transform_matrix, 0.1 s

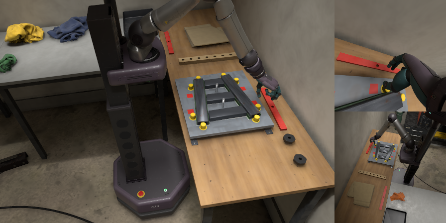R 604 -171 940, -1 -2 -100, 92 -40 0, 44, tips 15 17 124, 24 76 126, 6 76 125, -10 41 66, -22 39 60. Base. Camera 48 -1070 1804, 6 71 -70, 99 -14 -6
matrix: 0.395 0.919 -0.006 0.604 0.918 -0.395 -0.017 -0.171 -0.018 0.001 -1.000 0.940; gripper: 0.044; thumb: 0.015 0.017 0.124; index: 0.024 0.076 0.126; middle: 0.006 0.076 0.125; ring: -0.010 0.041 0.066; little: -0.022 0.039 0.060
base: 0.000 0.000 0.000

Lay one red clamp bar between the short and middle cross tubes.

matrix: 0.264 0.965 -0.003 0.627 0.965 -0.264 -0.006 -0.168 -0.006 -0.001 -1.000 0.931; thumb: 0.015 0.017 0.125; index: 0.024 0.077 0.126; middle: 0.007 0.077 0.125; ring: -0.010 0.041 0.067; little: -0.021 0.039 0.060
